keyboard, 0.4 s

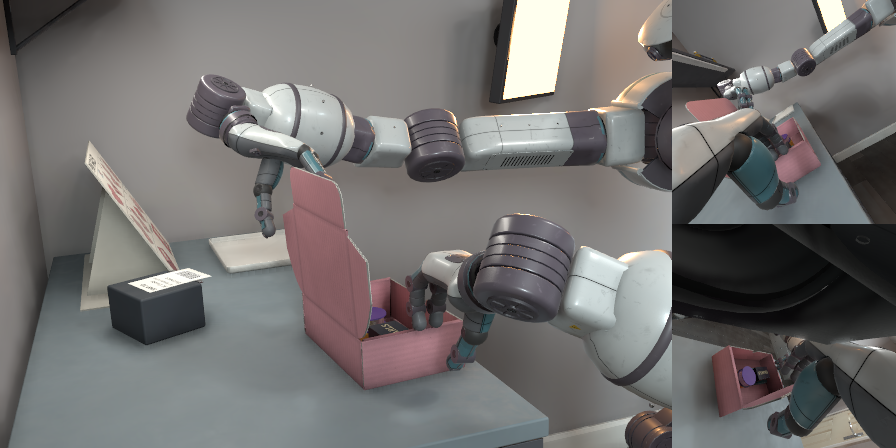R -80 241 1105, 6 86 -50, 88 -28 -39, 68, tips 21 13 154, 30 102 154, 6 102 155. L 116 354 878, -16 89 42, 31 46 -83, 50, tips 22 -23 153, 30 -94 154, 6 -94 154. Base. Camera 1283, -1 22 97, 100 5 0

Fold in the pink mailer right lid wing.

R> d4 s11 L> x15 index 0 -1 0
